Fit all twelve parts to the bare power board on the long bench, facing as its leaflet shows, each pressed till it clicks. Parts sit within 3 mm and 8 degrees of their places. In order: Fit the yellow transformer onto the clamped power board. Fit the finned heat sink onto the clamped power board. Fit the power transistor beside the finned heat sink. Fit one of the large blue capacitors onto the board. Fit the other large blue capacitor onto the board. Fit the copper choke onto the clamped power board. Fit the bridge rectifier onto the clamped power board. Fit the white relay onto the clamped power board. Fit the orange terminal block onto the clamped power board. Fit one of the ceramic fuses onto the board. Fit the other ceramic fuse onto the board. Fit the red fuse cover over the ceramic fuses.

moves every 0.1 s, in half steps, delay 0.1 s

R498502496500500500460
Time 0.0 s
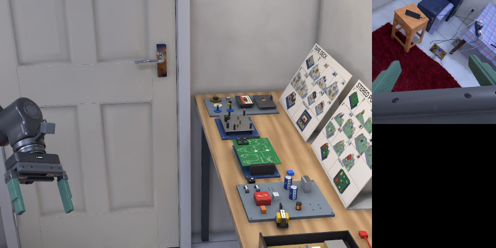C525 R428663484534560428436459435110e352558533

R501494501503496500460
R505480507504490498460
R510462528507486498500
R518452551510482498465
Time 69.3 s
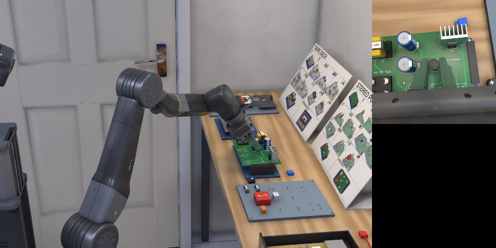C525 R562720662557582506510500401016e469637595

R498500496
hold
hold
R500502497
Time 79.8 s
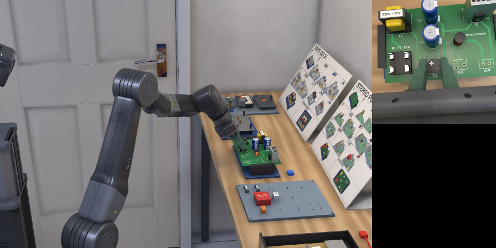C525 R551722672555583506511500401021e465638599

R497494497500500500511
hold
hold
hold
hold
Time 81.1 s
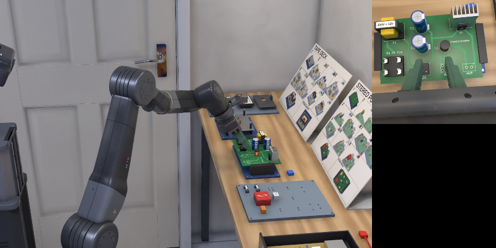C525 R554716661556583506511500401035e464633590

R530510395
R531510394
R530510395
R530510395
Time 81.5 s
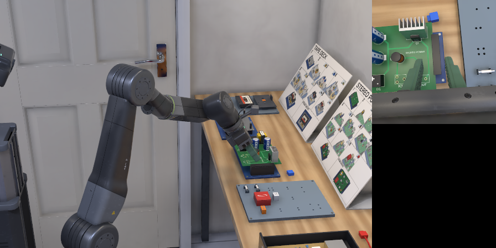C525 R560718639555583507512500401035e464629579

R530510395
R530512395
R529512399
R526516408
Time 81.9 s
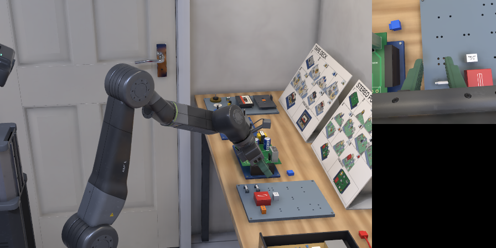C525 R567720617555583507512500401035e465627570

R519522431
R511526458
R503518481
hold
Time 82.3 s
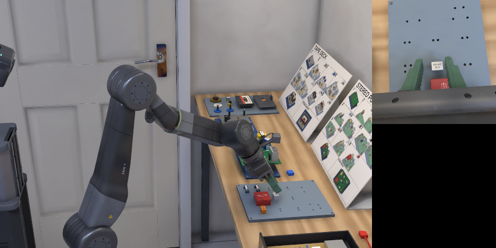C525 R570725604555583506512500401035e467627568

hold
hold
R499512499
R499524499
R499530499
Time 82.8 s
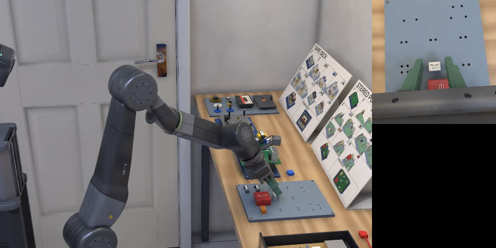C525 R570726604555583506511500401035e468628569

R499526499
R499516499
hold
hold
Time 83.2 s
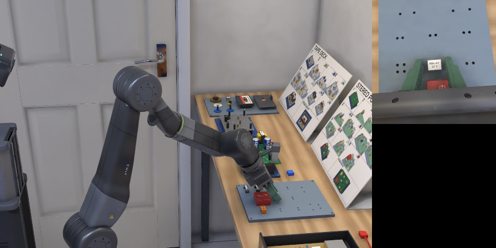C525 R570731604555583506511500401035e469628570

R500500497500502500465
hold
hold
hold
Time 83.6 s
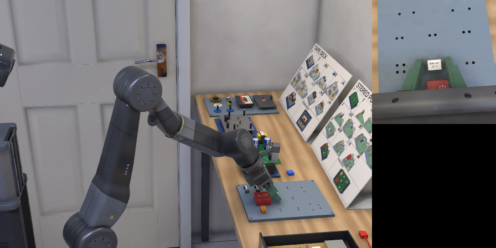C525 R570731604555583506510500401035e470628570

hold
hold
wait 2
R500482497
R497462503
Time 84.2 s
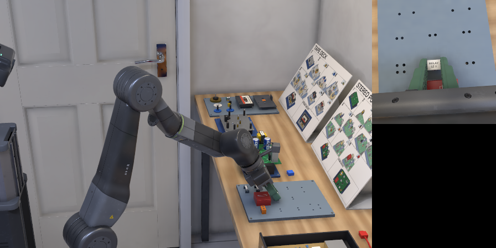C525 R570731604555583506510500401020e470628570

R486454533500498500500
R475458566
R466470591
R464480602
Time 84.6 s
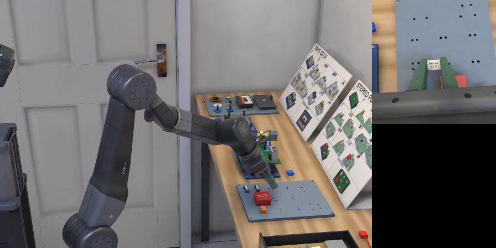C525 R567722614556583506511499401020e464627572

R464486605501498501500
R463488604
R463486604
R463486604
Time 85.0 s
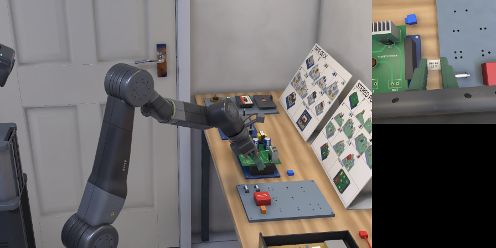C525 R560719634555583506512500401020e463629578

R464490602500498500500
R467496594
R478512563
R487524529
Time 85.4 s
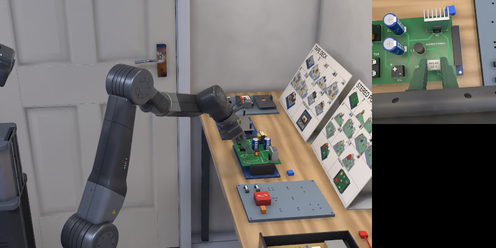C525 R552717658555583506512499401020e463633590

R496520507
hold
hold
hold
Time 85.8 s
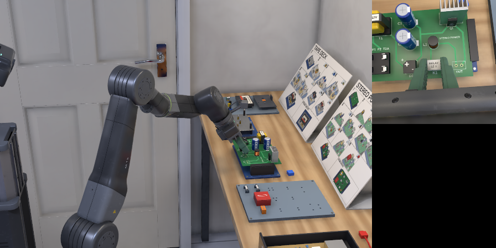C525 R552720661555583507513500401020e463634592

hold
R499504499501500499500
R499506499
R500508497
R500510497
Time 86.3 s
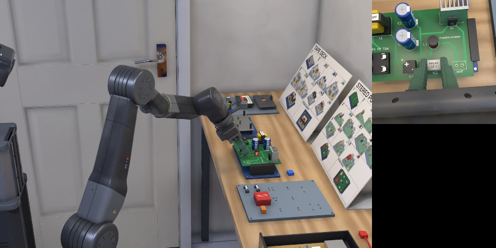C525 R552720661556583507513500401020e463634592

R500514497
R497516497
R497516497
hold
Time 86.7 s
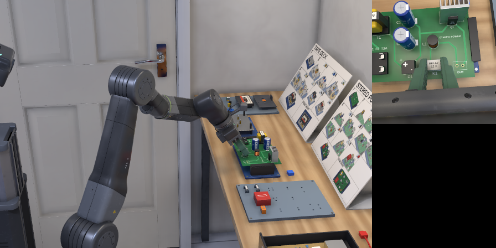C525 R552722661556582507513500401020e464634592

hold
hold
R500518497499500504500
R503524497
R503524497499500504500
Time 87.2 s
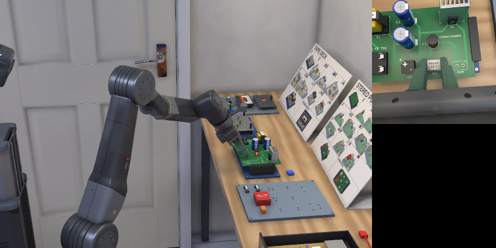C525 R552723661556583507513500401020e464635593

R501518499499500504500
hold
hold
R500508497500500500500
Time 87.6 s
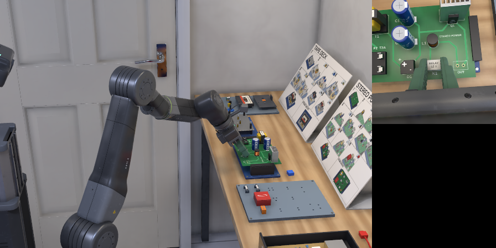C525 R552723661555583507513500401020e464635593

R497500497
R497498497
hold
hold
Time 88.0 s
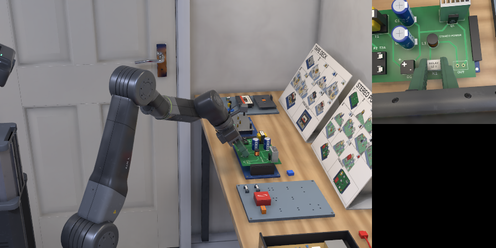C525 R552723661555583507512500401020e464635593

R497500497
R497502497500500500511
hold
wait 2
R500498497
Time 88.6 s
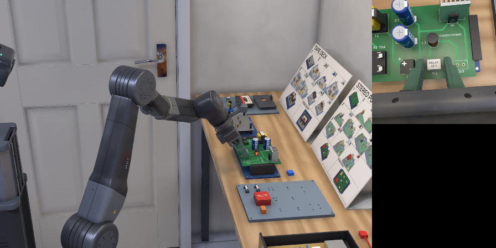C525 R552723661555583507512500401031e464635593

R500484497
R498466493501500499505
R499452477
R502448456501500501500
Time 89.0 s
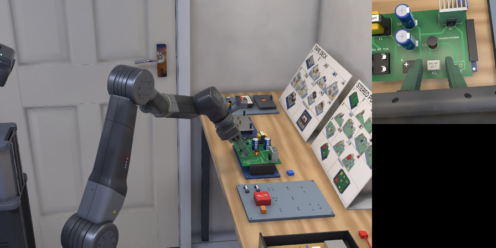C525 R552717659556583507513500401036e462632589

R506470427500500503500
R508496405
R510512393
R509516392
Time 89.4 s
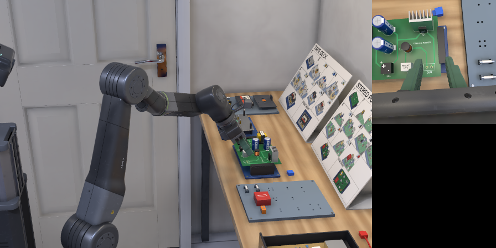C525 R553713644555583507513501401036e460628581

R509516395499500501500
R509516395
R509518395499502501500
R507518393
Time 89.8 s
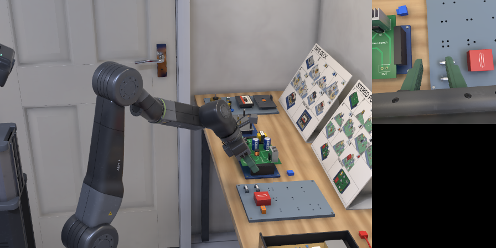C525 R555717618554584507512500401036e456624568

R509516395
R509516395
R509518398499500501500
R508522408
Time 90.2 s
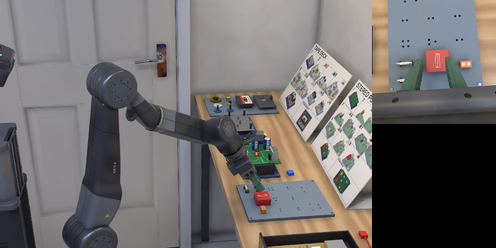C525 R557721596554584507512500401036e454623560

R506528433
R504528460
R500518482499502501500
hold
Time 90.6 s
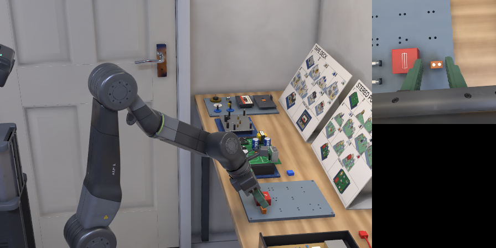C525 R558726587553584506512500401036e456623559

hold
R500512497
R501522496
R501526496
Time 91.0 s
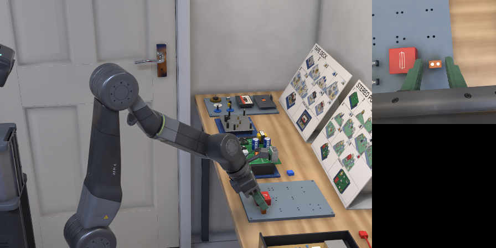C525 R558727587553585506512500401036e456623559

R500524497503502500500
R500516497
R500506497500500500500
R500500497
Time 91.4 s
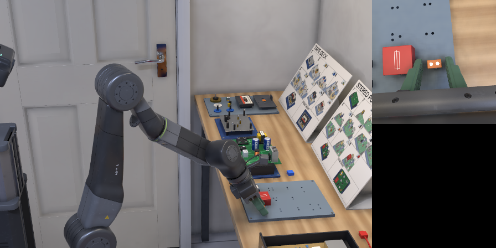C525 R558731587553585506511500401036e459624560

R500500497500500500464
hold
hold
hold
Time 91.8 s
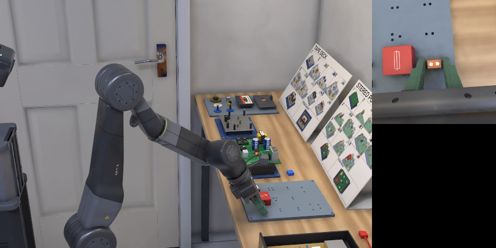C525 R558731587553585506511500401021e459624560

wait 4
R500484497
R499464501
R497448519
R497444543
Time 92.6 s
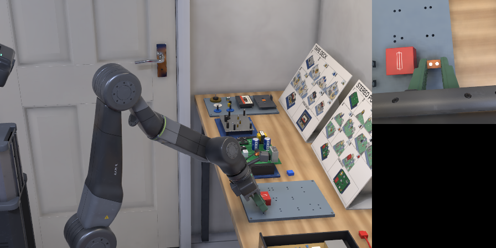C525 R558726587553585506511500401021e455623559

R494458573
R489480593
R488492603
R490492604
